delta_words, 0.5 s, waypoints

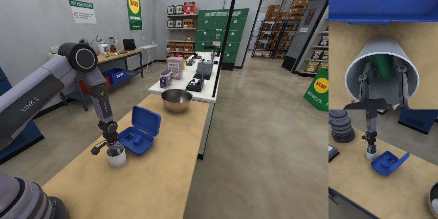R -241 557 458, 0 100 0, 94 0 -35, 36. Camera 590, 0 52 85, 100 0 0

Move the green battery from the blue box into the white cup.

R up 60 tipaway 0
